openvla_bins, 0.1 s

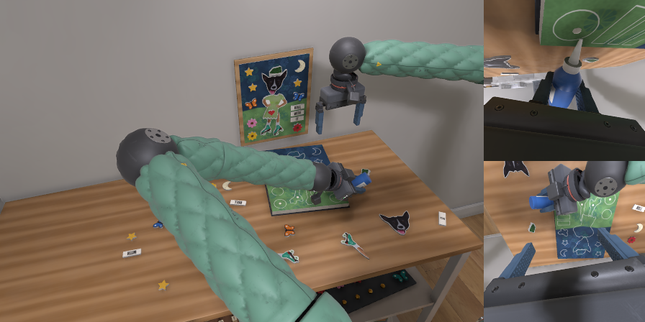R 279 -105 993, 7 78 63, -96 23 -18, 110. L 371 75 1099, 78 14 61, -27 -80 54, 37. Base. Camera 835, -7 -78 -63

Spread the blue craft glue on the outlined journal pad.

128 128 128 128 128 128 255 127 123 136 128 128 128 75 128 128 128
